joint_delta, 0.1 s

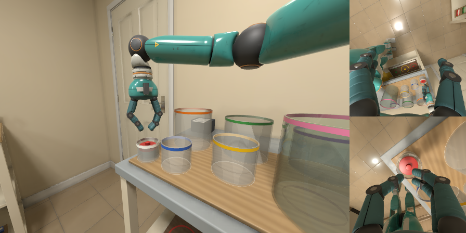R joints 91 51 -66 79 -89 96 -33, 544 -190 985, -3 -1 -100, -18 -98 1, 16, tips 0 -17 145, 12 17 146, -12 16 147. L joints 134 79 -83 94 -55 113 44, 387 268 1271, 1 0 -100, 100 -8 1, 126, tips 0 75 145, 12 -74 147, -12 -74 147. Torso joints 474. Base. Head -35 10. Camera 184 -53 1083, 81 -57 -18, -57 -82 0

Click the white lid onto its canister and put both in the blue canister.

R510501503494506511497501t500499500i500500500 B500500500
